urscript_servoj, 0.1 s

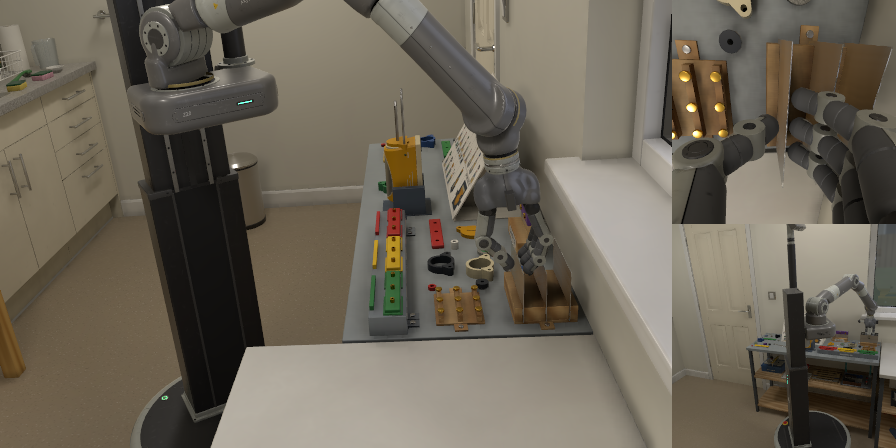R joints -34 68 -2 67 -4 45 -43, 650 406 871, 7 12 -99, 51 85 14, 10, tips 0 -17 176, 30 16 178, 0 16 178, -30 16 178. Torso joints 896. Base. Camera 1553 -346 1457, -84 37 -39, 44 89 -10
servoj([-0.6002, 1.1810, -0.0341, 1.1650, -0.0636, 0.7843, -0.7445])
rq_move(239)
set_thumb([0.000, -0.017, 0.176])
set_index([0.030, 0.016, 0.178])
set_middle([0.000, 0.016, 0.178])
set_ring([-0.030, 0.016, 0.178])
set_torso([0.896])
set_base([0.000, 0.000, 0.0000])

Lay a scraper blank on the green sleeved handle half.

servoj([-0.5990, 1.1833, -0.0329, 1.1673, -0.0619, 0.7780, -0.7437])
rq_move(238)
set_thumb([0.000, -0.018, 0.176])
set_middle([0.000, 0.015, 0.178])
set_base([0.000, 0.000, 0.0001])
